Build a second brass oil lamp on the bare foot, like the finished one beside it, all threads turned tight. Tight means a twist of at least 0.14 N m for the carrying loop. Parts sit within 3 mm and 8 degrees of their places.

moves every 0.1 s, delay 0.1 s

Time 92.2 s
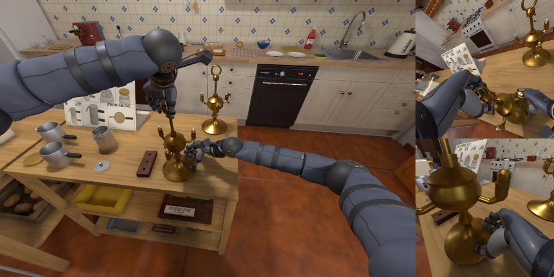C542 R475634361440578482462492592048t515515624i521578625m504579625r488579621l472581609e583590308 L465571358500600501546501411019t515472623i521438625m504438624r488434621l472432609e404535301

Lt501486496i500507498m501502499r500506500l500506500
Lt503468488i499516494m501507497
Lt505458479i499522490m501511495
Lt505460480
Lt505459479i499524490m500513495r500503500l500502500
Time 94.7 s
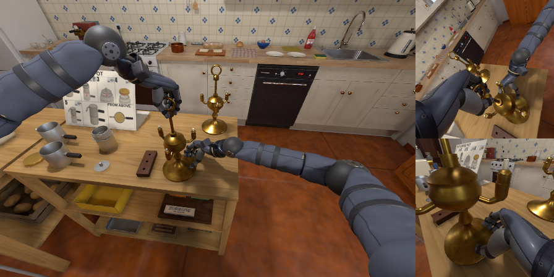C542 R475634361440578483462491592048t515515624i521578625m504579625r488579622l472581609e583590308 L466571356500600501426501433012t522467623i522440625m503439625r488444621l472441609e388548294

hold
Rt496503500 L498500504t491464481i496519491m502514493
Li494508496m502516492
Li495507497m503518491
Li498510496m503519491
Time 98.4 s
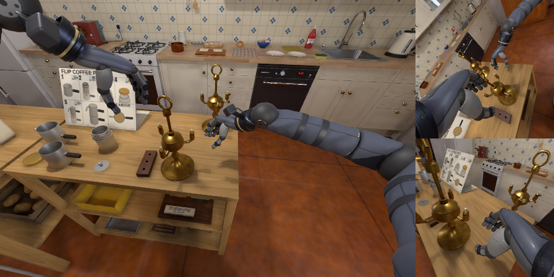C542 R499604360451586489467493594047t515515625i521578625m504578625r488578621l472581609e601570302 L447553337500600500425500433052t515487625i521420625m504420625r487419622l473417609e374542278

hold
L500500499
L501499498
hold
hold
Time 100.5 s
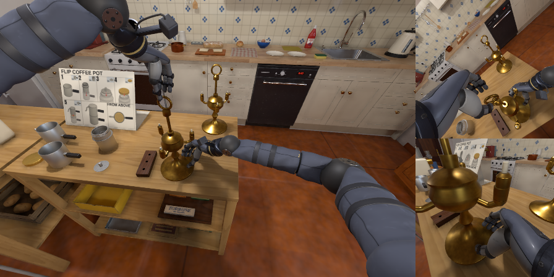C542 R473634361441578482462492592048t515515625i521578625m504578625r488578621l473581609e580590308 L464558358500600500475500403036t514478625i521428625m504428625r487427622l473425609e392535293

R500512499m500501501 L499520501
R499512499r499501501 L500520501
L499519501
L499519502e496507499
Rt497501500 L498517502e497504499
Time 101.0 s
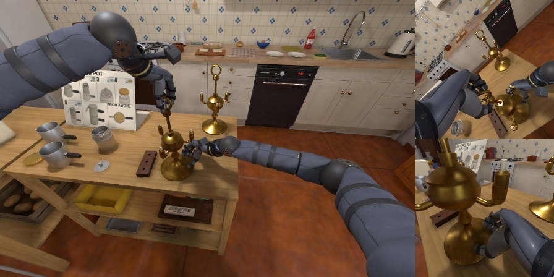C542 R473634362440578483462491592048t517515625i521578625m504578625r488578621l472581609e580590309 L464567358500600500475500403036t514478625i521428625m504428625r487427622l473425609e390539294

R498512498 L498511502
Rm499502501r498502500
Rt496501500
Lt501495500i500503500m500504500r500505500l500505500
Rr501500500 Lt501494500i500504500m500505500r500506500
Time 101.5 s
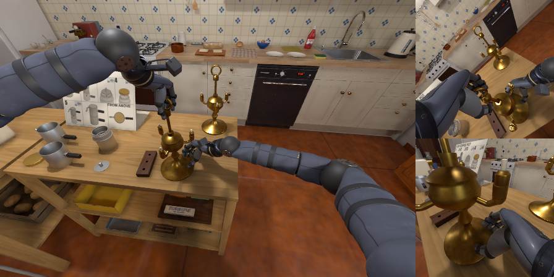C542 R473635362440578483462492592048t517515624i521578625m504578625r486580622l472581609e580590309 L463571358500600500475500403035t514478625i521428625m504428625r487427622l473425609e389541293

Rt495501499r501499500 Li500504500m500505500r500506499l500505500
Lt500495500i500504500m500505500r500506499l500505500
Rm499502501 Lt500496500i500504500m500505500r500506500l500505500
Lt500496500i500504500m500505500l500505500
Rt494502500 L500501502t500501500i500504500m500500499r500505500l500505500
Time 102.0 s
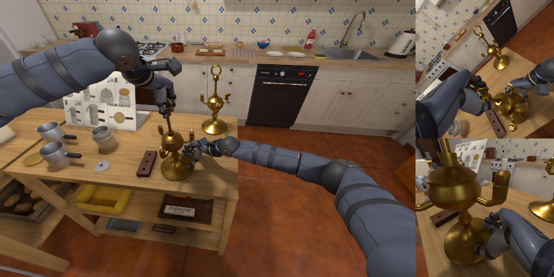C542 R473635362440578483463491592048t516514624i521578625m504578625r487580621l473581609e580590309 L463571358500600500475500403021t515471625i521435625m504435626r487437622l473434609e389541293

Rr501499500 Li500504500m500500499r500506500l500505500
Li500504500l500505500
Rt494502500m499503502r501498500 Lt500491498i500503499m500502500r501500500l500501500
Lt502475492i499511496m500506498r500498500
Rt493503500 Lt504467486i499516494m500509497
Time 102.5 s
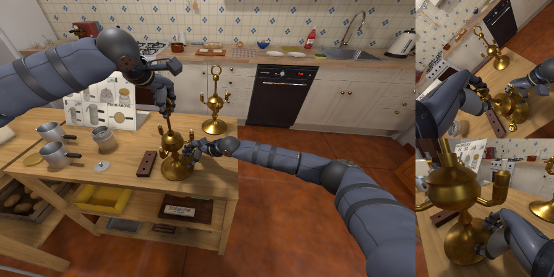C542 R473635362440578483463492592048t516515624i521578625m504578625r488580621l472581609e580590308 L464571358500600500475500403018t515470624i521438625m504435625r488442622l472440609e389541293

Lm501509496
Lt503469486i499518493m501511496r500501500l500501500
Rr499499500 L498500503t503466484i499520492m501513495
Lt504462480i499522490m501514494
Rt493503500m500503502 Lt505460478i499523490
L497500503499501500500
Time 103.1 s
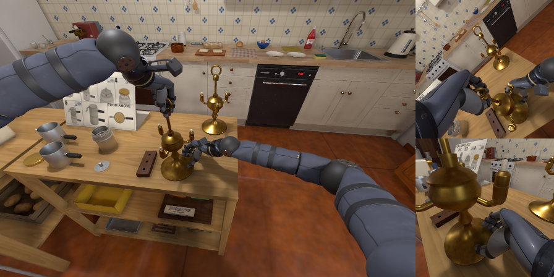C542 R473635362440578483463492592048t516515624i521578625m504578625r488579621l472581609e580590309 L464571358500600501474501403014t516467624i519439625m504436625r487442622l472440609e389541293

Rr500499501 L497500502499508500500
Rt492502499 L497500502500517500500t504460478i503524489
L497500502500524500500
L498500502499527500500
L498500501499526500500t500462479i503526489
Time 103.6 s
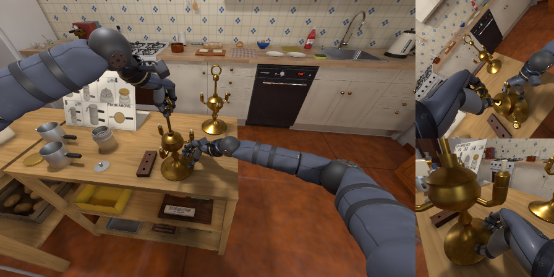C542 R473634362440578483463491592048t515515625i521578625m504579626r488578622l472581609e580590309 L464572357500600500450500413013t519465623i517438625m504436625r487442622l472440609e387544293

Rm500502500r499500500 L496499502500524499500t498464480m501516493r500501500l500501500
L496499503500520499500
L496499505500515500500t500467480i499514493m500514495r500502500l500502500
L497499504500509500500t500467480i498515493m500514495r500502500
hold
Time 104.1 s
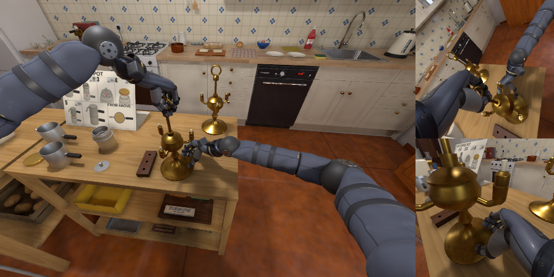C542 R473635362440578483462492592049t514515624i521578625m504581626r487579622l473581609e580590309 L464572357500600500422500437000t523456621i522447623m504438625r487443622l472442609e387548294

Rm499500499 Li496518492m501514495r500502500l500502500
R499512499t494503499m499499499 L496500503t498472482r500502500l500503500
Li492520491m501514494r500502500
Rm501498500 Lt498473483i498523490
Rt495503500 Li498524489m502514494r500501500
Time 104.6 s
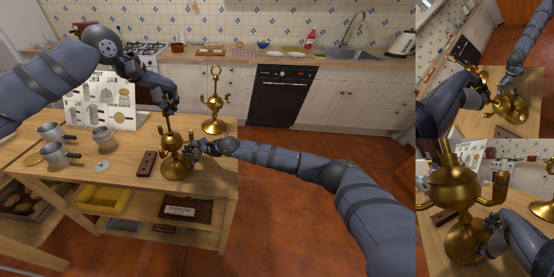C542 R472635362440578483462492592048t514515624i521578625m503579625r488579621l472581609e580590309 L464571357500600500421500439000t524448618i523442625m503440625r487446622l472445609e387549294

Lm502514494r500501500l500501500
L498501502500500500500t498474483i497525488r500502500
Lm501515493
Ll500501500
Rr500500501 Li497526488
Lt498478486i497523490m501511495
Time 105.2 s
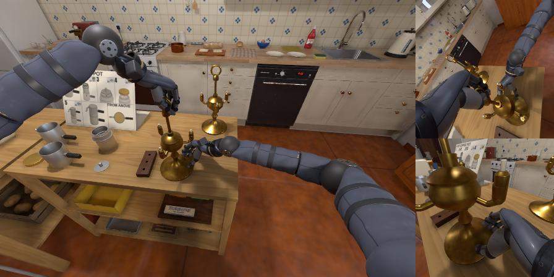C542 R472635362440578482462492592048t514515625i521578625m504578625r488579622l472581609e580590309 L464571357500600501421500439000t523447619i522442626m503442625r487449622l472446609e388549294

Rt496503499 Lt499490495i499510497m501505498
Rr499500500 Lt500501500i502499500m501500500r500499500l500499500
Lt500503499i502498500m500498499r500498500l500497500
Rt495503500r499501500 Lt499504499i501497500m500497499r500496500l500496500
Lt499505500i501497500m500497499r500495500l500495500
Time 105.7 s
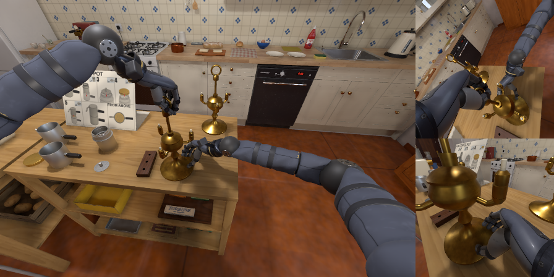C542 R473635362440578483462492592048t515515624i521578625m504578625r488579621l472581609e580590309 L464571357500600501421500439000t525449618i522439626m503439626r487447622l472445609e388549294

Rr499500501 Lt495519504i500491500m500491500r500485500l500490500
Lt491535506i499484500m500484500r500482500l501484501
Rm499500501 Lt488541505i498487499m501487500l500484501
Rr499499500 Lt488534501i499494499r500489500l500487500
Lt497508500l500492499
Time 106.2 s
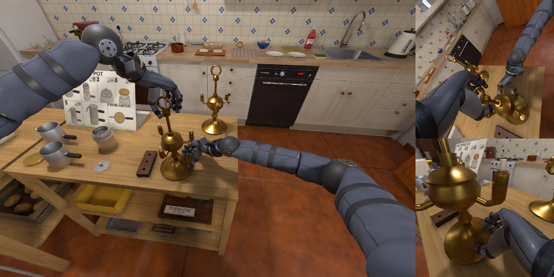C542 R473635362440578482462492592048t515515625i521578625m504578625r487579622l472581609e580590309 L464571357500600501421500439048t515486624i521423626m504423625r487428622l472426610e388549294

Lt501494501
Lt503490501
Rr500499500 Lt502493501
Rt496502499 Lt501497500
Rr501499500
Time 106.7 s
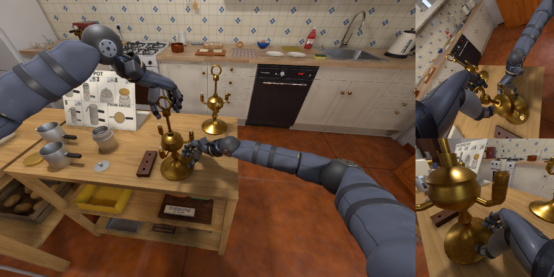C542 R473635362440578482462492592048t515515624i521578625m504578625r487579622l472581609e580590309 L464571357500600500421500439046t515484625i521423625m504422625r487423622l472420609e388549294

hold
Rt496503500
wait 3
Rt496503500m499501501
Rr501499500 L499502503
L499503504499499500500
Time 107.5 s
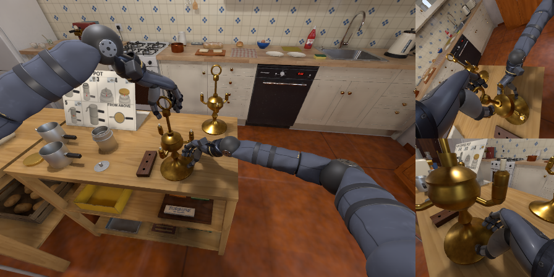C542 R473635362440578483462492592048t515515624i521578625m504578625r487579622l473581609e580590309 L464571357500600500421500439046t515484624i521423625m504422625r487423622l472420609e388549294

Rt496503500
hold
hold
R498509499 L497500502t500503500i500497500m500497500r500497500l500497500
R498507499 L496499502
R498505499r500498500 Lm500498500
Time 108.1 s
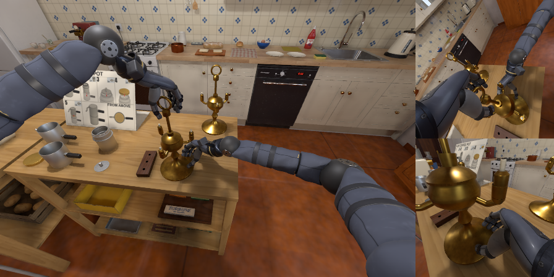C542 R473635362440578482462492592048t515515625i521578625m504578625r488579622l472581609e580590309 L464572358500600500422500438047t515484624i521422625m504422625r487422622l472419609e388549294

R498503499m499501501 Lr500499500
R499501499t497503499r499499500 L499500501
R499499499t498503499 L499499501
R501496500r500501500 L499496501
R504493502t502499500m501501500r500501500 L500492500
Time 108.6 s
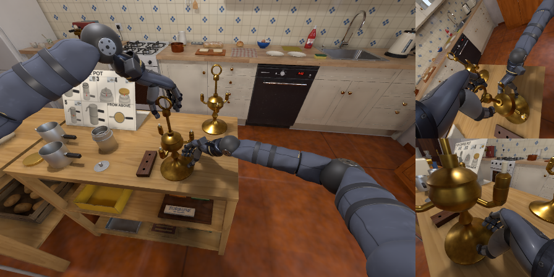C542 R473634361441579482462493592045t512518624i521578625m503579626r487578622l472581609e581590308 L463571358500600499422500438052t515486624i521420625m504420625r487420622l472417609e388548293

R508490503t503497500m501500499 L501483499
R511488504m501499499 L501475499
R514484504 L501471500
R517480503501501499500 L500472499
R523472499501502496500 L497474497
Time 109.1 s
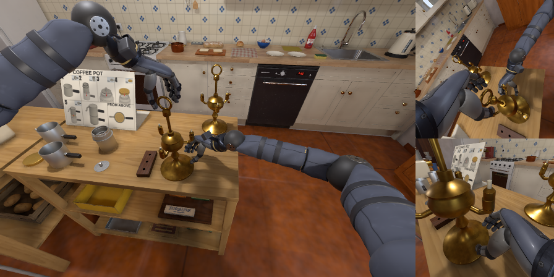C542 R478627363441579482462493592048t514515624i521578625m504579625r487579622l472581609e586585308 L463560357500600500422500438052t515486624i521420625m504420625r487420622l472417609e391542294

R529465497502502494500 L493477493
R532462495502503493500 L484485482e485493487
R530465494502503494500 L474493472e472499477
R523473494501502495500 L468500466
R515482496501501496500 L467504466
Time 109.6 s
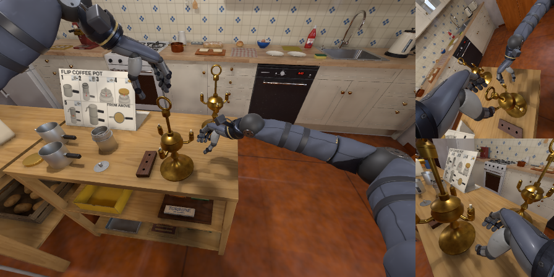C542 R493610361448585488467493594048t514515624i521578625m504579625r487579622l472581609e598574304 L455552349500600500422500438052t515486624i521420625m504420625r487420622l472417609e382541286

R507491499 L474505473
R503498500 L482504481
L492503490
L498501497
R500500500
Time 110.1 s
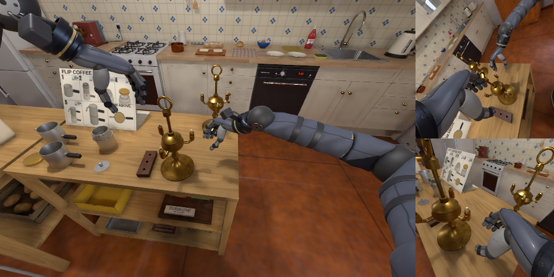C542 R497607360450586489467493594048t514515624i521578625m504579625r487579622l473581609e599572303 L445554338500600500422500438052t515486624i521420625m504420625r487420622l472417609e374544278

hold
hold
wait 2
L501499499
L501499498
hold
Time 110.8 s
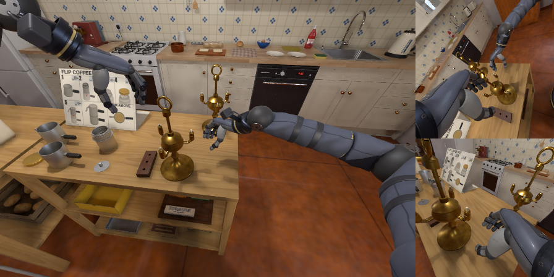C542 R497607360450586489467493594048t514515624i521578625m504579625r487579622l472581609e599572303 L445554338500600499422500438052t515486624i521420625m504420625r487420622l472417609e374544278

hold
hold
hold
hold
hold
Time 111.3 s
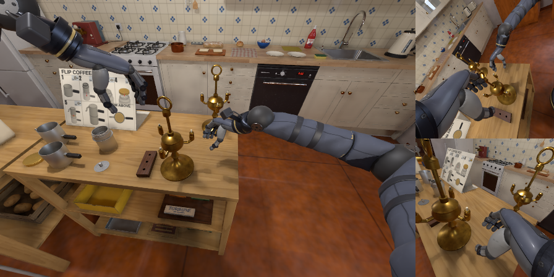C542 R497607360450586489467493594048t514515624i521578625m504579625r487579622l472581609e599572303 L445553338500600499422500438052t515486624i521420625m504420625r487420622l472417609e374543278

hold
hold
hold
hold
hold
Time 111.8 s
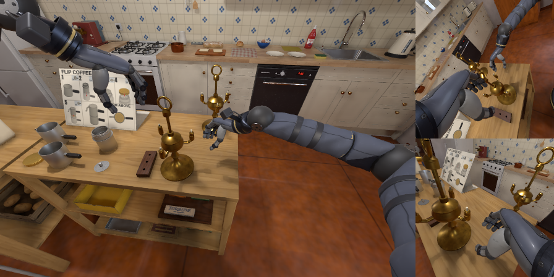C542 R497607360450586489467493594048t514515624i521578625m504579625r487579622l473581609e599572303 L445553338500600499422500438052t515486624i521420625m504420625r487420622l472417609e374543278

done
